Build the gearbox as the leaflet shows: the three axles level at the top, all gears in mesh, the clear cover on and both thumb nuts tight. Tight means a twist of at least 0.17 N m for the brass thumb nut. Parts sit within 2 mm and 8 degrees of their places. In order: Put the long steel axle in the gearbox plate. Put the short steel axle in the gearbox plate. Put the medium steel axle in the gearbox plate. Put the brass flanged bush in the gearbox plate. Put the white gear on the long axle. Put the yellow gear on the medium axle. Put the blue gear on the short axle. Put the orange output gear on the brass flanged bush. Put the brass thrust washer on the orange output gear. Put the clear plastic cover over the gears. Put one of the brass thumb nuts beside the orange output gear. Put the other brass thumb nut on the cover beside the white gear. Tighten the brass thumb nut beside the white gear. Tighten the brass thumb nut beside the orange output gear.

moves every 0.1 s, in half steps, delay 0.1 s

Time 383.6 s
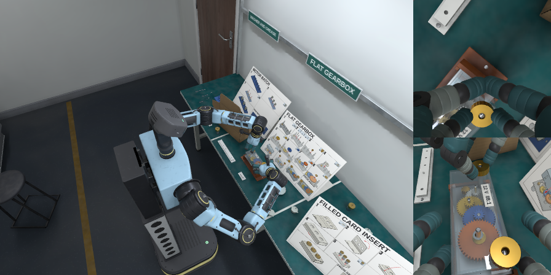C550 R559793447479557579597500526072t518456631i519544631m481533632r481465632e522774345 L548791474488599507547500588000t519507626i519497624m481484630r481517631e483743496

L502500506500544500500t500510504i500487505m500504499r500495498
L499500504t500508503r500495498
Lt500498499i500501499m500514495r500485494
Lt500484492i500521489m500528486r500471485
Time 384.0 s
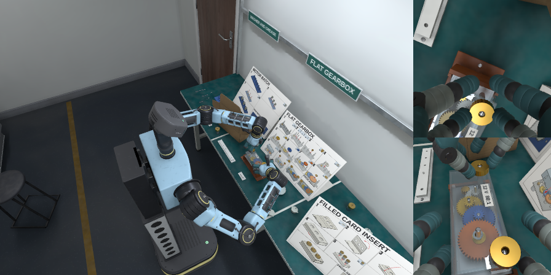C550 R559793447479557579597500526072t518456631i519544631m481533632r481465632e522774345 L549791474490599509568500573012t519515630i519488628m481483631r481518631e483742496

Lt500477487i500532479m500538476r500461475
Lt500483490i500525483r500462476
Lt500490495i500515491m500532482r500468482
Lt500496499i500507497m500523489r500476489
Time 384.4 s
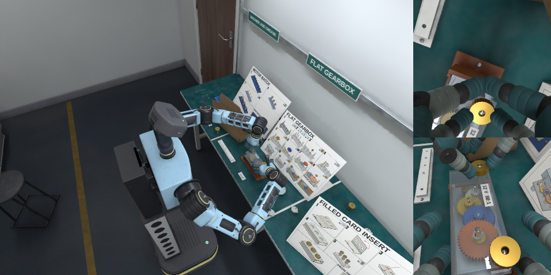C550 R559793447479557579597500526072t518456631i519544631m481533632r481465632e522775345 L549791474490599509570500572000t519507626i519497624m481484630r481516631e483742496

Lt500503502i500498502m500514495r500485494
Lt500509504i500489505m500505499r500495499
Li500488505m500503500r500496499
Lt500501501i500498501m500512496r500488496
Lt500487494i500518490m500527487r500473486
Lt500477487i500532479m500538476r500461475
